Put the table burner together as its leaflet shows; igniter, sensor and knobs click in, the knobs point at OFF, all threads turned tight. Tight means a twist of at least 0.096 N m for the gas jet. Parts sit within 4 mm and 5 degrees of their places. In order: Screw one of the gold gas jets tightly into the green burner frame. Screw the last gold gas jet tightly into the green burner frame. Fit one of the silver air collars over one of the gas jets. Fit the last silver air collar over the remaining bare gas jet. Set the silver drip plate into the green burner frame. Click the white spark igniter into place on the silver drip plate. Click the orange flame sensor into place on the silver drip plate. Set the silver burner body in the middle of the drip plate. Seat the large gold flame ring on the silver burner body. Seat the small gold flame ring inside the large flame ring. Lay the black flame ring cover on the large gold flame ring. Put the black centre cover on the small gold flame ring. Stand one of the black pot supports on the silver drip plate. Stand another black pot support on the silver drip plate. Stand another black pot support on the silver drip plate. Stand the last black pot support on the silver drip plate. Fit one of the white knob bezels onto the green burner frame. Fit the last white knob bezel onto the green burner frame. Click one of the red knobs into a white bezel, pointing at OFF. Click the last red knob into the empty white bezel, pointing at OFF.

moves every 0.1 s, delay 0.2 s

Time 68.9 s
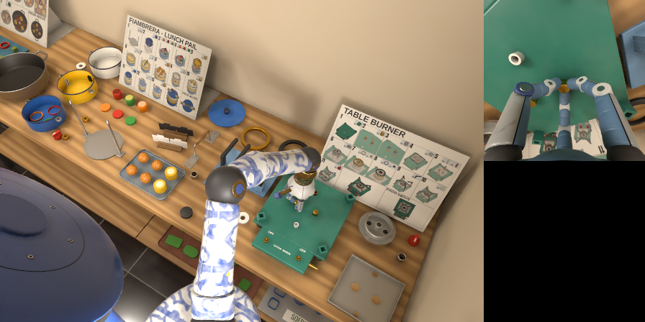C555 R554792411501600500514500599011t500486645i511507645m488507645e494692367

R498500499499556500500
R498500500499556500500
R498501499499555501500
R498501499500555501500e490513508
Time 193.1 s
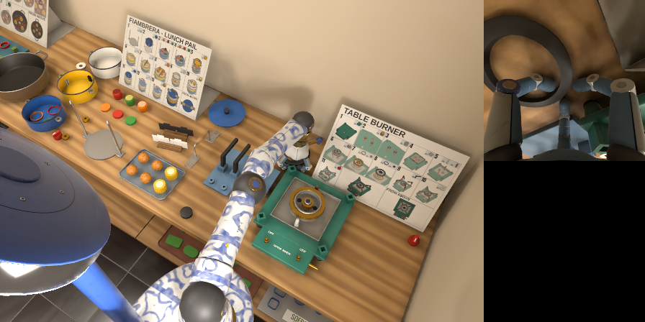C555 R556807460499600500486500401030t500477632i520511632m480512632e509738394

Rt500503500i496498500m504497500
Rt500504500i496498500m504497500
Ri496498501m504498501
Rt500503501m504498501
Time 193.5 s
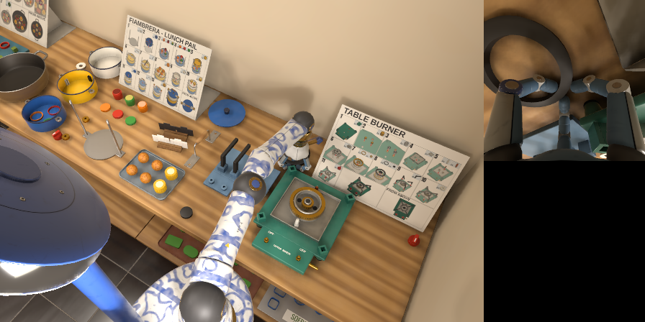C555 R556807460499600500486500401021t500480632i516509632m485509632e509738394

Rt500498500i496498500m499500500
Rt500501499i499499499m502499498
Rt500504497i495497496m506496495
Rt500508496i492495494m510494493
Rt500508496i492494494m510493493
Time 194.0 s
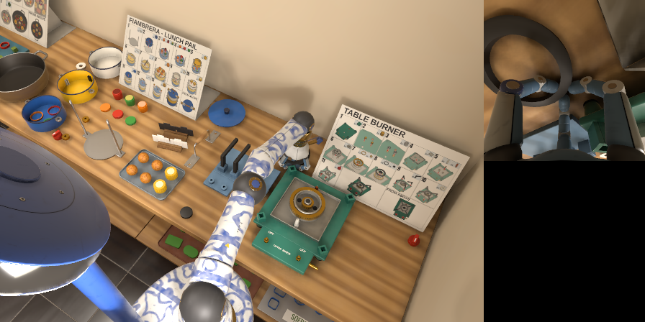C555 R556807460499600500486500401017t500481632i513508632m486508632e509738394

Rm508493494
Ri495494496m506493495
Rm505492495
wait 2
R500497500t500513493i490490491m511488490
R500494500t500518488i484486484m517485483
Ri485486483m517485481
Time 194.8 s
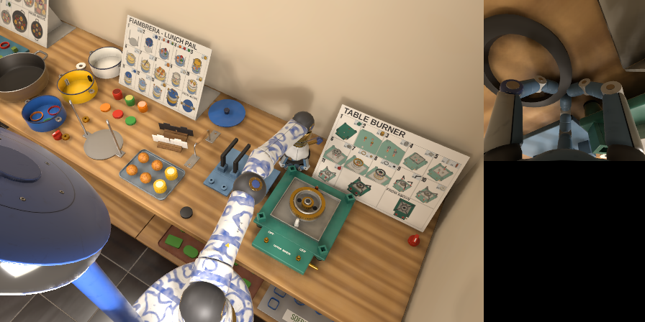C555 R556807460499600500486500401012t500482631i509508630m491508631e509738394

R500495500t500519486i487486485m515485482
R500493500m514484483
R500488500i488486486
R500487500
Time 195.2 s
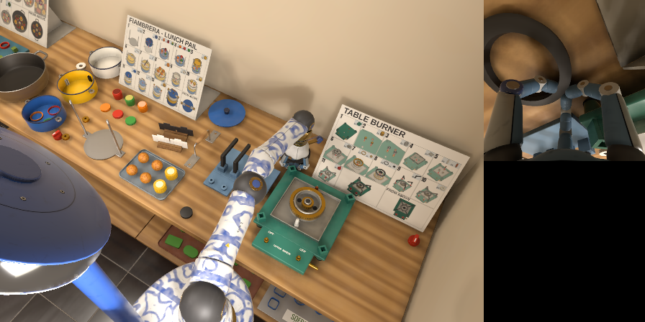C555 R556806460499600499486499401009t500482632i506507629m493507630e509738394

R500487500
R501491500t500520484i489485487m513484484
hold
Rt500521483i490485488
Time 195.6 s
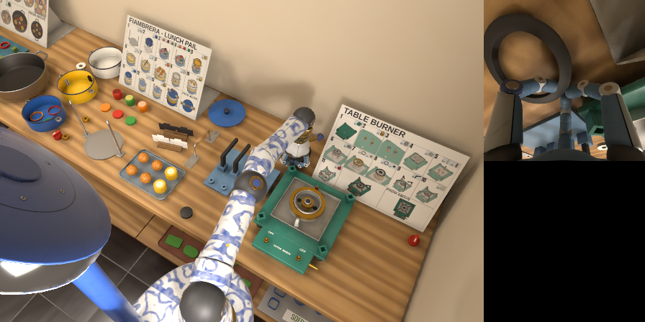C555 R556801460499600499486499401009t500481634i506507629m493507630e510736394

R500498501
hold
R500498500502500499500t500521482i491485489m512484485
hold
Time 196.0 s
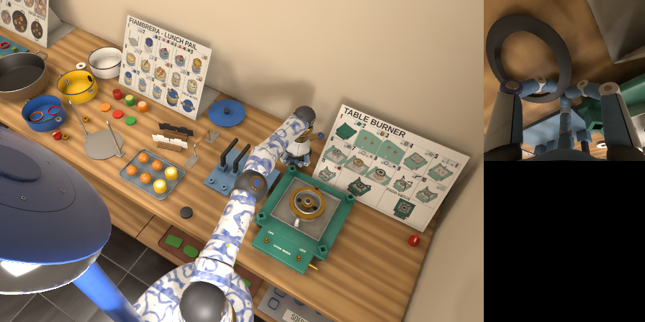C555 R556801460499600499486499401009t500481634i506507629m493507630e510735393

R500498501501500500500
Rt500521481i493485490m511484486
R501499500
hold
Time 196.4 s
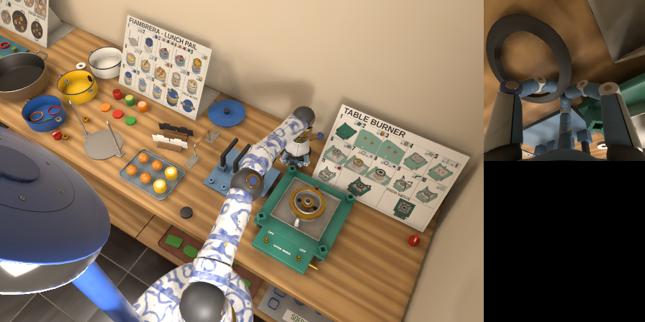C555 R556800460500600500486500401009t500481634i506507629m493507630e508734394

hold
Rt500522481i494485491m510483487
hold
hold
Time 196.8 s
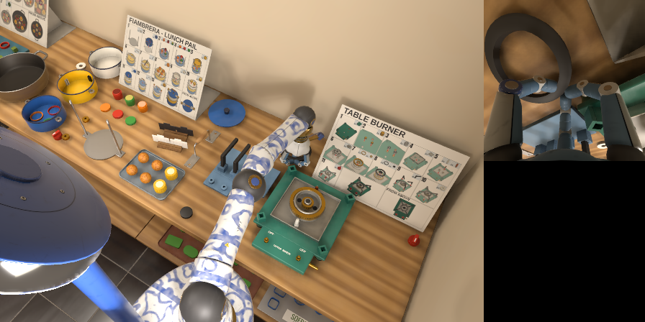C555 R556800460499600500485500401009t500481634i506506629m493506630e509735394

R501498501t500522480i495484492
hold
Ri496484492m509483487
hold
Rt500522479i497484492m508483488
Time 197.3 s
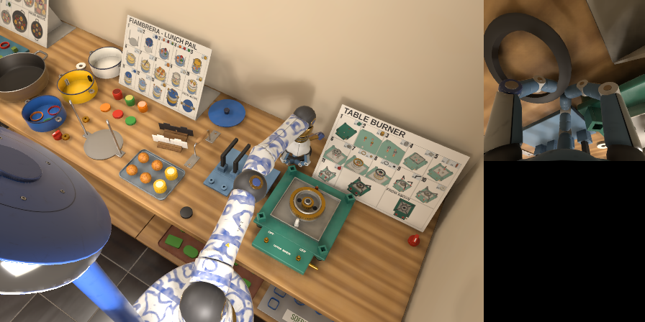C555 R557800460499600500486500401009t500481633i506506630m493506630e509735394

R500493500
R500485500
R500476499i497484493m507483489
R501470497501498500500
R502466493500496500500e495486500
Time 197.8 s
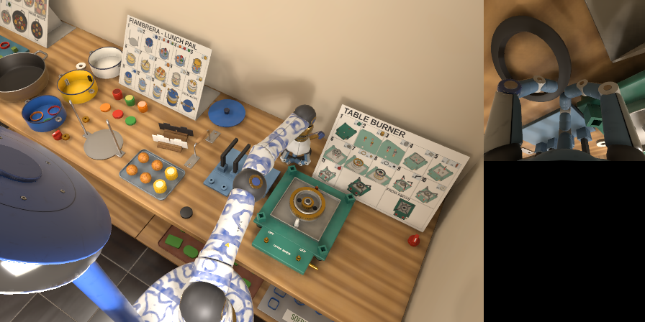C555 R556798460499600500485500401009t500480633i506506630m493506630e509734394

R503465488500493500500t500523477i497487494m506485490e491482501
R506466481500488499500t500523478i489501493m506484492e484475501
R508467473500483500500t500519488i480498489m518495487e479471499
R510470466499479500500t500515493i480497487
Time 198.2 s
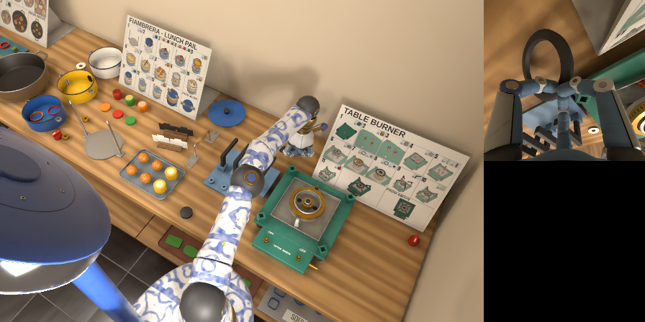C555 R558785457500600500491500400004t500485631i508495625m495498626e507727393

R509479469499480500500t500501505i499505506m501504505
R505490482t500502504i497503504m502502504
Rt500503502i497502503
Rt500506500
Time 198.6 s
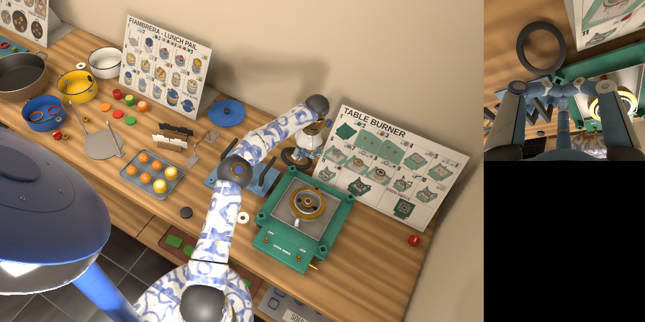C555 R561773445499600501517501402000t500491630i507500629m495501630e498715392

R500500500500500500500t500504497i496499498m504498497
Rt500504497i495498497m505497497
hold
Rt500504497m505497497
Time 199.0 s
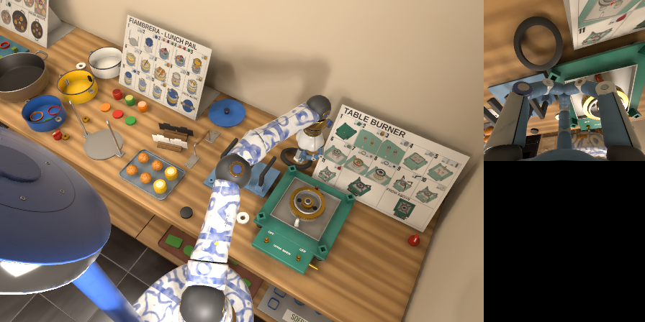C555 R561772444499600500520500402000t500492635i507503634m494504634e498714392

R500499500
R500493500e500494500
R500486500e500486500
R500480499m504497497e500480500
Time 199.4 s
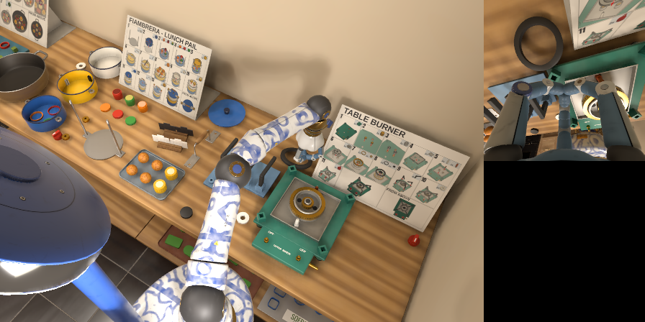C555 R561772444499600500520500402000t500492634i507502633m495503634e498714392

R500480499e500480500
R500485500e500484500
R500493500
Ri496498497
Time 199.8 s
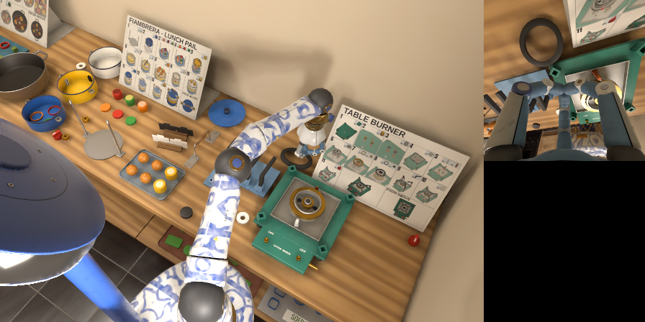C555 R561764444499600500520500402000t500492634i507502633m495503634e498707392

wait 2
R500499500t500503497m503497497
Rt500503498i497499499
Rt500493505i506504506m494503505
Rt500472514i528517517m472515517
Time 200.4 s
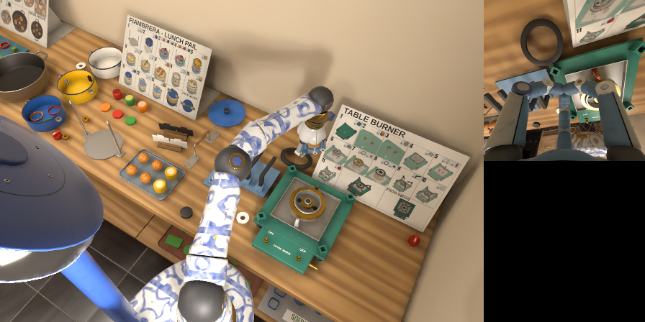C555 R561763444499600500520500402000t500492634i507502633m494503633e498705392

Rt500447516i546527518m447530516
Rt500443509i549529510m446531509
Rt500457500i541524498m460524498
Rt500475495i525515494m478513494
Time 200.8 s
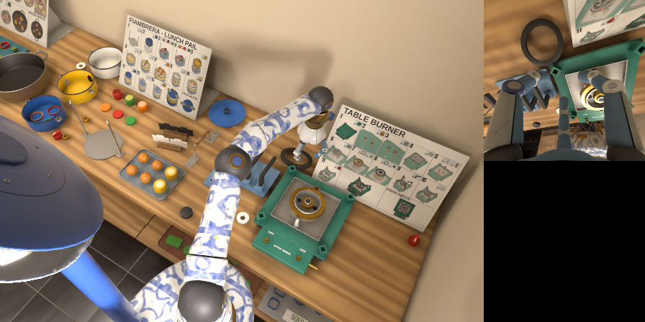C555 R561763444499600500520500402075t500454651i539521652m460522652e498705392

Rt500487496m490506496
Rt500494498i504504498m496503498
Rt500498499 B501501500
B506508500
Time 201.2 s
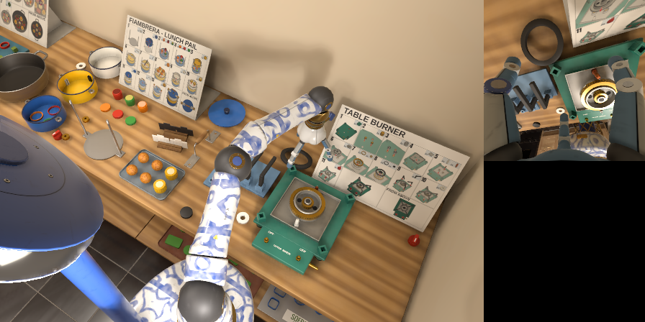C555 R561763444499600500520500402142t500419647i571540647m430540647e498705392

B515520500
B523530500
B526534500
B522530500
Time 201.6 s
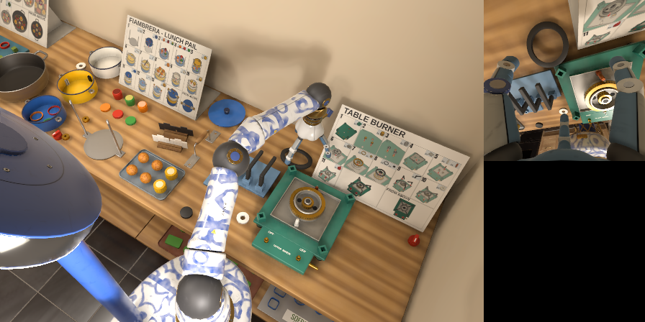C555 R559763450499600501520501402142t500418646i571541647m429541647e496705396

B514519500
hold
hold
hold
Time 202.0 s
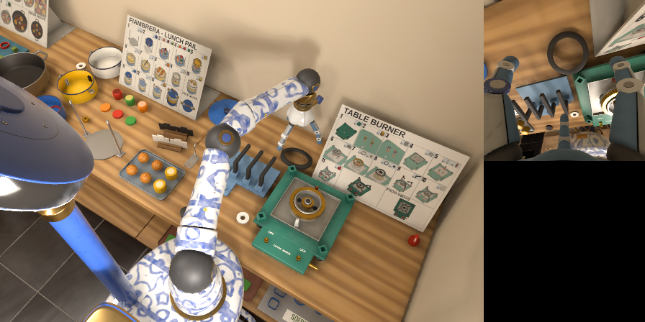C555 R554763463500600500520500402142t500418646i571541647m429541647e491705410

hold
hold
hold
R499499500500489500500t500502500i498499500m502499500
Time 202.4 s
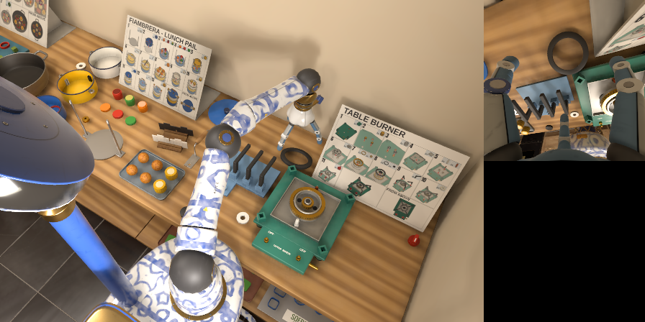C555 R554763463499600500520500402142t500418646i571541647m429541647e491705411

R499500500499478501500t500506502i494496502m507496502
R499500499499471501500t500503500i499499500m502499500
R499501499499468501500t500505500i497498499m503498499
R498502500500467501500m502499499
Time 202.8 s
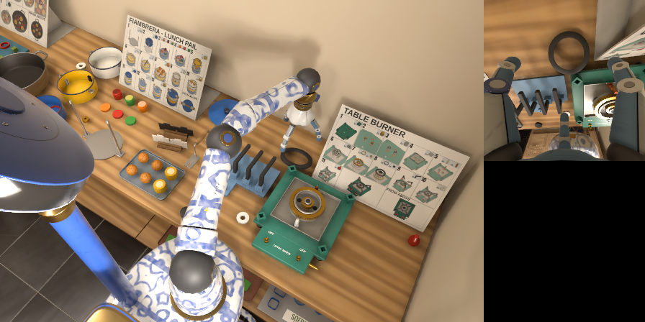C555 R554763462499600499540500408140t500421647i568539648m433539647e492705410

R498503500500467502500t500503499i498498499m503498499
R498503499500467502500t500503500i497498500m503498500e501503501
R498502499499468502500t500503500i496498500m504498500
R498503499499467502500t500503500i496498500m504498500
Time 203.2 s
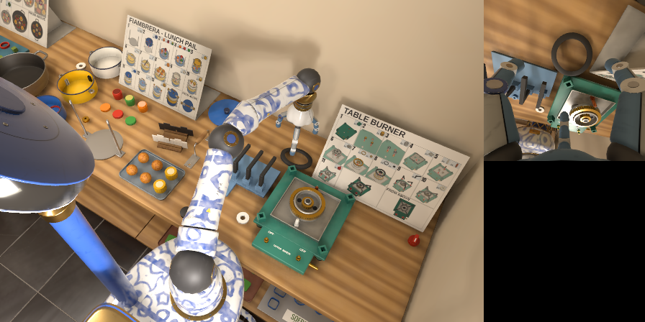C555 R553764462497600497577500437133t500426646i565537647m436537647e493704410

R499503499500467502500t500503500i496498500m504498500
R499502499500467502500t500503500i496498500m504498500
R498502500500467503500t500503500i496498500m504497500
R498503500500468503500t500503500i496498500m504497500
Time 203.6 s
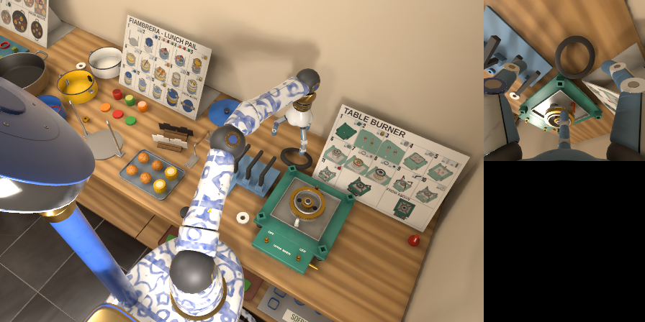C555 R553765462496600495598502480123t500430647i560535647m441534647e494705410

R498503500500468503500t500505500i496497500m505497500
R498502499501467503500t500503500i496497500
R499503499501467504500t500505500i496497500m505498500e503503500
R499503499501467504500t500503500i496498500m504498500
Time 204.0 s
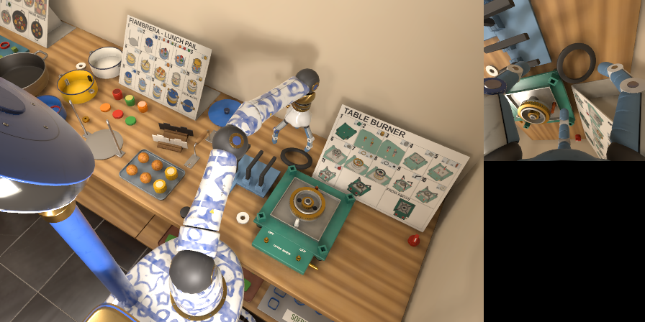C555 R552767462495600493596507527112t500434647i556532647m446531646e496705409

R498503500500467503500t500505500i496498500m505497500
R498503500500467504500t500503500i496498500
R498503499501468504500t500505500i496498500m505497500
R499504499501468504500t500503500i496498500
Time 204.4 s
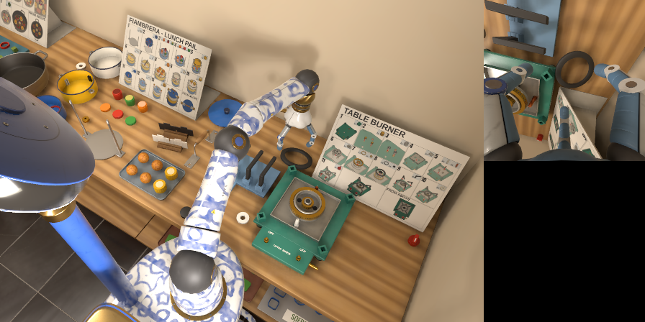C555 R551768461494599491572511568102t500439647i551529647m451529646e497706409

R498503499501467504500t500506500i496497500m505497500
R498503500501467505500t500503500i496497500
R498503500501467505500t500506500i496497500m505497500
R498503499501468505500t500508500i495498500e503505501
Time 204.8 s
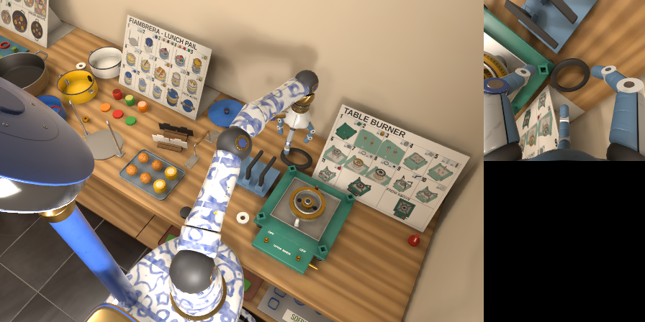C555 R550770461493599488532513594091t500444647i547527647m455526646e498706409

R499503499502468505500t500505500i495498500m504497500
R499504500502467505500t500505500i495498500m503498500
R499504499502468505500t500505500i496497500m504498500
R498504499501468506500i496497500m504498500
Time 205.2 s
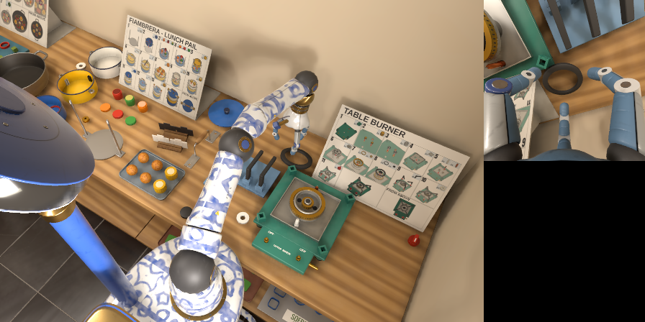C555 R549771461491599487485512598079t500451647i541524647m460523646e500707409

R498503500501468506500t500505500i496497500m504498500
R498504500502467506500t500505500i496498500m504498500
R498504499503468506500t500505500i496498500m504498500
R498503499502468506500t500505500i495498500m504498500
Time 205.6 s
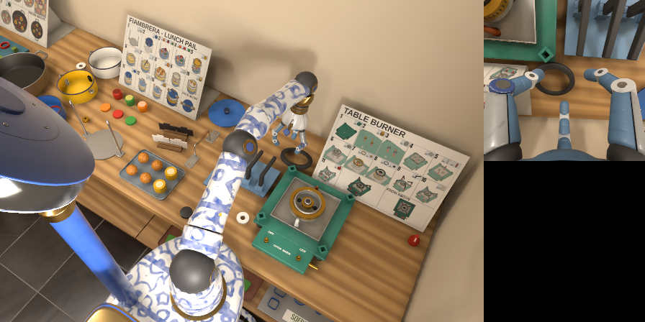C555 R549773461490598484441507581069t500457647i537521647m464521646e502709408

R499503500502468506500t500505500i496498500m504497500
R499504500502468507500t500505500i496497500m504497500
R498504499503468507500t500505500i496497500m504497500e503506502
R498505499503468507500t500505500i496497500m504498500e501505502
